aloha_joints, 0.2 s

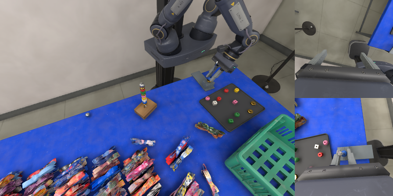R joints -30 47 -4 101 -40 70 -25, 408 -125 74, -9 -50 -86, -98 18 0, 21. L joints 11 7 -3 79 -19 89 -14, 406 400 323, 0 0 -100, 0 -100 0, 110. Torso joints 537. Base. Camera 698 -641 607, -54 25 -80, 51 86 -8
[0.186, 0.126, -0.049, 1.371, -0.333, 1.562, -0.245, 1.00, -0.522, 0.823, -0.073, 1.769, -0.696, 1.214, -0.432, 0.19, 0.537, 0.000, 0.000, 0.000]

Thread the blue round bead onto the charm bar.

[0.186, 0.126, -0.049, 1.371, -0.333, 1.562, -0.245, 1.00, -0.517, 0.825, -0.072, 1.771, -0.696, 1.204, -0.433, 0.30, 0.537, 0.000, 0.000, 0.000]
